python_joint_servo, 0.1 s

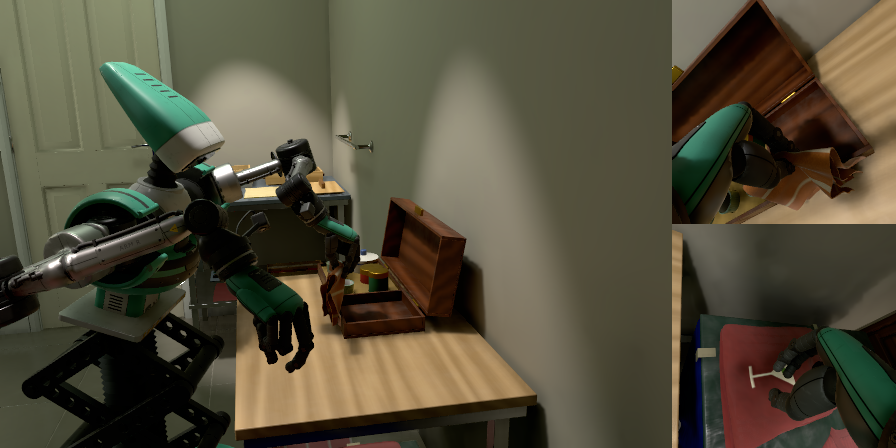R joints 110 101 -75 112 77 -76 32, 475 -501 172, 0 0 -100, 93 -36 0, 20, tips 15 29 124, 24 64 125, 6 64 125, -10 40 66, -21 40 60. L joints 124 26 -97 113 70 -92 102, 508 11 123, 0 0 -100, -96 -27 0, 0, tips 12 -37 124, 25 -46 124, 7 -51 126, -10 -43 56, -22 -42 51. Torso joints 136. Base. Camera 642 -1217 547, -12 96 -24, 99 11 -3
right.servo_j([1.922, 1.756, -1.318, 1.951, 1.338, -1.331, 0.564])
right.gripper.move(0.020)
right.move_thumb(0.015, 0.029, 0.124)
right.move_index(0.024, 0.064, 0.125)
right.move_middle(0.006, 0.064, 0.125)
right.move_ring(-0.010, 0.040, 0.066)
right.move_little(-0.021, 0.040, 0.060)
left.servo_j([2.168, 0.448, -1.698, 1.976, 1.213, -1.610, 1.785])
left.gripper.move(0.000)
left.move_thumb(0.012, -0.037, 0.124)
left.move_index(0.025, -0.046, 0.124)
left.move_middle(0.007, -0.051, 0.126)
left.move_ring(-0.010, -0.043, 0.056)
left.move_little(-0.022, -0.042, 0.051)
torso.move(0.136)
base.move(0.000, 0.000, 0.000)

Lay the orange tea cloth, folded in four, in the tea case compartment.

right.gripper.move(0.021)
right.move_thumb(0.015, 0.029, 0.125)
right.move_middle(0.006, 0.064, 0.126)
left.servo_j([2.109, 0.458, -1.708, 1.842, 1.209, -1.536, 1.665])
left.move_thumb(0.018, -0.068, 0.111)
left.move_index(0.019, -0.034, 0.118)
left.move_middle(0.005, -0.036, 0.118)
left.move_ring(-0.011, -0.043, 0.056)
left.move_little(-0.021, -0.041, 0.051)
